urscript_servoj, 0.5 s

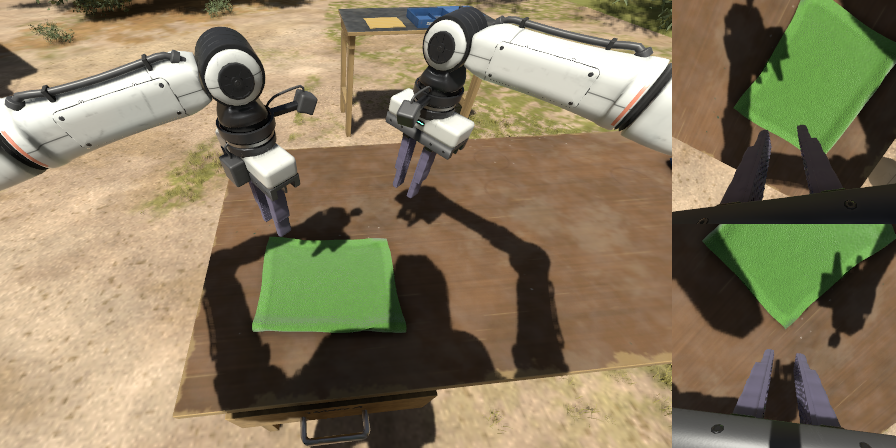R joints 92 25 -89 71 90 -88 -86, 580 -139 992, 8 4 -100, 74 67 8, 26. L joints 85 29 -79 96 84 -96 18, 485 107 992, 6 -2 -100, -74 -67 -3, 34. Torso joints 399. Base. Head 0 49. Camera 148 0 1366, 66 0 -75, 0 -100 0
servoj([1.6077, 0.4321, -1.5480, 1.2418, 1.5625, -1.5378, -1.4945]) # right
rq_move(204) # right
servoj([1.4889, 0.5090, -1.3805, 1.6747, 1.4628, -1.6830, 0.3151]) # left
rq_move(187) # left
set_torso([0.399])
set_base([0.000, 0.000, 0.0000])
set_head([0.0017, 0.8499])

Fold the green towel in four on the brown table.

servoj([1.5684, 0.4666, -1.5449, 1.3275, 1.5308, -1.4836, -1.7301]) # right
rq_move(152) # right
servoj([1.4642, 0.3644, -1.4094, 1.7647, 1.4275, -1.6842, 0.8342]) # left
rq_move(152) # left
set_torso([0.401])
set_base([0.000, 0.000, 0.0001])
